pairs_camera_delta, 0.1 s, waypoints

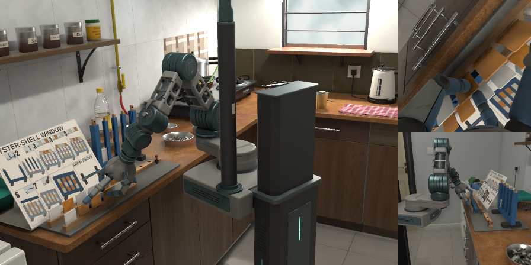R -318 217 1583, -45 79 42, -75 -59 30, 13, tips 0 0 152, 126 0 136, 0 32 158, -127 0 135. Base. Camera 1548, -4 -95 -30

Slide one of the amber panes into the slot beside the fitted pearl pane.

position x=+0 y=+0 z=+1 rotation rx=-0.2 ry=-0.2 rz=+0.0 grip=+1 index index_x=+0 index_y=+0 index_z=+0 middle middle_x=+0 middle_y=+0 middle_z=-1 ring ring_x=+0 ring_y=+0 ring_z=+0 | base forward=+0 left=+0 turn_left=+0.0
